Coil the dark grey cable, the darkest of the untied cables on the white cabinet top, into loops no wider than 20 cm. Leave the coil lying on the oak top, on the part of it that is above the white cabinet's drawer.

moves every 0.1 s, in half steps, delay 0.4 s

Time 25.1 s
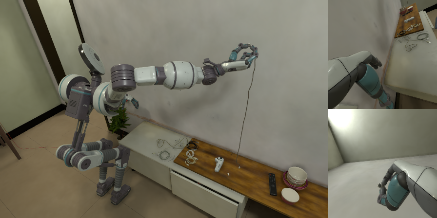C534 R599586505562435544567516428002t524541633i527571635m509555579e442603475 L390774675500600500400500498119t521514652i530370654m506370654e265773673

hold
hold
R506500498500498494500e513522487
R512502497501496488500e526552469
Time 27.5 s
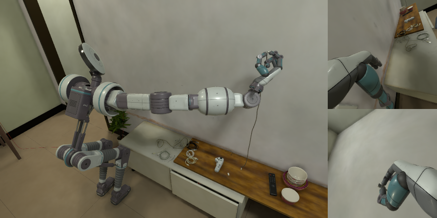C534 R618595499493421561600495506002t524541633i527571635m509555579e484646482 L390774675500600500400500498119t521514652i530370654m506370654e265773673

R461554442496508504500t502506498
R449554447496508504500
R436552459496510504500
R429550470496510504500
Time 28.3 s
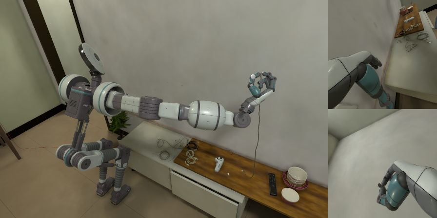C534 R603616482502423564600500496002t526540634i527571635m509555579e465642466 L390774675500600500400500498119t521514652i530370654m506370654e265773673

R428542542494512508500e419470472
R433540555493514512500e427472478
R445540565493516514500
R454542574493518516500
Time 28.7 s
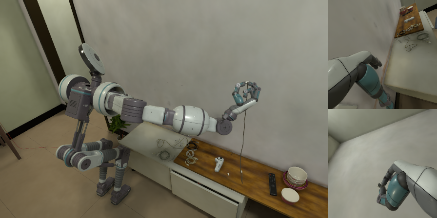C534 R589625482512425565599504487002t526540634i527571635m509555579e450638458 L390774675500600500400500498119t521514652i530370654m506370654e265774673

R470542581495520518500
R482542583497520520500
R496542584499518522500
R508542585501518524500
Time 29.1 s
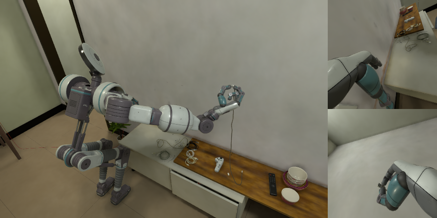C534 R575635496529430565595514473002t526540634i527571635m509555579e432632452 L390774675500600500400500498119t521514652i530370654m506370654e265773673

R522542581501518524500
R534542576503518526500
R547540567507516528500
R555540559508514530500
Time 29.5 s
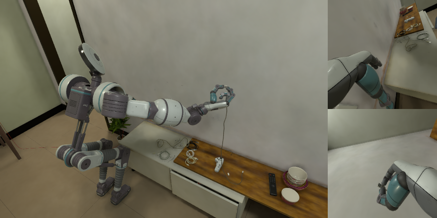C534 R574644513549437560587529459002t526540634i527571635m509555579e432625456 L390774675500600500400500498119t521514652i530370654m506370654e265773673

R564538547512516533500
R570538538516516537500
R575538524520516539500t499507497
R577536512524516539500
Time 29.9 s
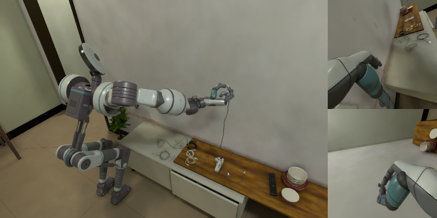C534 R582653526565445552576544452002t526540634i527571635m509555579e442618464 L390774675500600500400500498119t521514652i530370654m506370654e265773673

R578536498526518537500
R577534486528518536500e544474568
R573534474528516536500e541476566
R570534464530516534500e538470574
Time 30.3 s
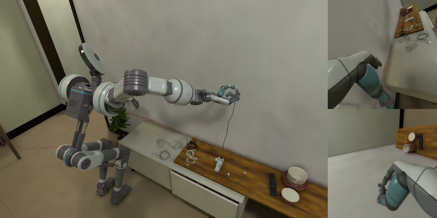C534 R600663532585461536552571452002t525540634i527571635m509555579e457610480 L390774675500600500400500498119t521514652i530370654m506370654e265773673

R560530455531516528500e535462588
R551530453529516526500e533464596
R536524456527514521500e529468594
R526518461523514517500e525470589
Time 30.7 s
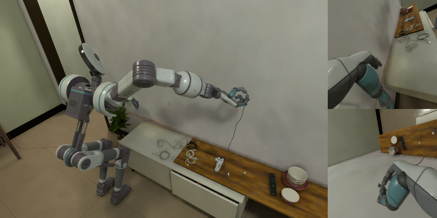C534 R617671527596478519527589465002t524541633i527571635m509555579e466606494 L390774675500600500400500498119t521514652i530370654m506370654e265773673

R518514463519514515500e525472597
R516516465517512513500e532478618
R514516469517512513500e537484638
R510516468517514513500e539498640
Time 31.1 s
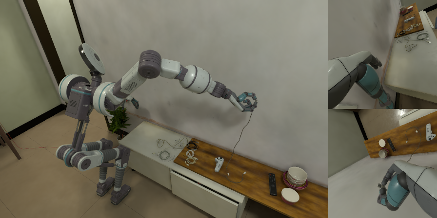C534 R626677517599490505511598482002t524541633i527571635m509555579e473600511 L390774675500600500400500498119t521514652i530370654m506370654e265773673

R508514466519516511500
R506516462521516511500
R504522452525522515500
R499526442529528518500
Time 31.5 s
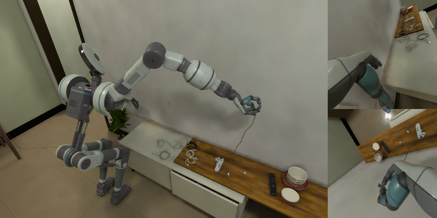C534 R629681510600499496500600494002t524541633i527571635m509555579e479597536 L390774676500600500400500498119t521514652i530370654m506370654e265773673

R493528442531530518500
R485528439533532516500
R477528441533534514500
R473528447531536514500
